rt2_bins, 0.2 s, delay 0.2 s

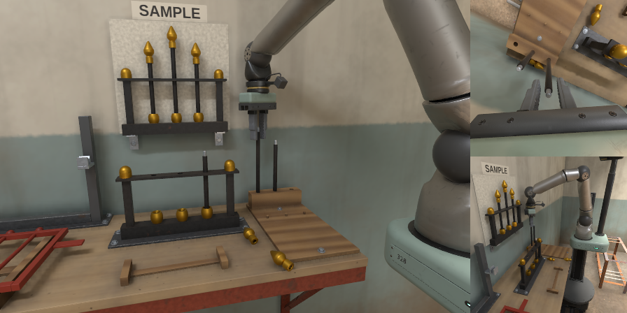R 318 -383 220, 0 0 -100, 86 51 0, 27. Base. Camera 550 364 312, -21 -96 -19, -98 21 -1

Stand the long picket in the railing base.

0 128 128 128 128 128 129 192 128 128 128
